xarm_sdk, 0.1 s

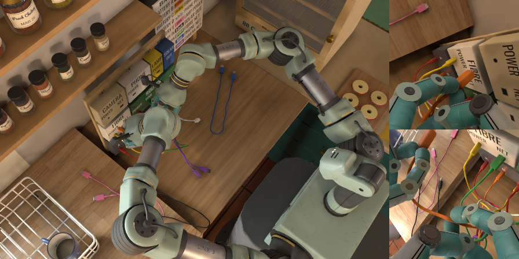R 584 61 276, 12 59 -80, 13 -81 -58, 12, tips 0 28 102, 7 0 143, -7 1 143. L 614 157 286, 57 11 -81, 80 15 58, 13, tips 0 -28 99, 6 1 143, -10 -2 145. Base. Camera 148 435 1333, 27 -36 -89, -77 -64 2
right.set_servo_cartesian([583.7, 61.5, 275.9, -144.1, -9.9, 1.9])
right.set_gripper_position(73)
right.move_thumb(0.0, 28.5, 102.1)
right.move_index(6.6, 0.4, 142.9)
right.move_middle(-7.2, 0.7, 143.0)
left.set_servo_cartesian([614.2, 157.0, 285.7, 144.5, 0.0, 100.5])
left.set_gripper_position(79)
left.move_thumb(0.0, -27.6, 99.3)
left.move_index(6.2, 0.7, 142.7)
left.move_middle(-9.8, -1.8, 144.6)
base.move(0.0, 0.0, 0.0)

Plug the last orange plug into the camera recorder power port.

right.set_servo_cartesian([583.6, 66.9, 276.3, -144.2, -10.2, 1.0])
right.set_gripper_position(0)
right.move_thumb(0.0, 27.9, 100.5)
right.move_index(-2.2, -1.4, 138.3)
right.move_middle(2.1, -0.7, 138.4)
left.set_servo_cartesian([634.0, 159.4, 286.6, 139.8, -0.1, 94.6])
left.set_gripper_position(56)
left.move_thumb(0.0, -27.5, 99.4)
left.move_index(-6.1, 0.8, 136.2)
left.move_middle(4.4, 1.2, 136.7)
